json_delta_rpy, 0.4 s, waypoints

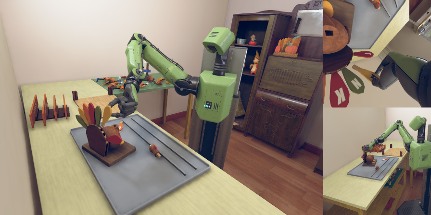R 566 -302 227, 95 -31 -8, 24 85 -47, 8, tips 15 31 124, 15 64 125, 6 45 64, -10 43 56. Base. Camera 1066 76 495, -87 -33 -37, -38 92 6

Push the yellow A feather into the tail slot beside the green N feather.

{"arm": {"position": {"x": 2.2, "y": -4.9, "z": -6.9}, "rotation": {"roll": -0.1, "pitch": 0.6, "yaw": 0.5}, "grip": 0.00, "thumb": {"thumb_x": 1.1, "thumb_y": 14.3, "thumb_z": -4.9}, "index": {"index_x": 1.9, "index_y": -13.8, "index_z": -4.8}, "middle": {"middle_x": -0.1, "middle_y": 0.0, "middle_z": -0.1}, "ring": {"ring_x": 0.0, "ring_y": 0.0, "ring_z": -0.1}}}
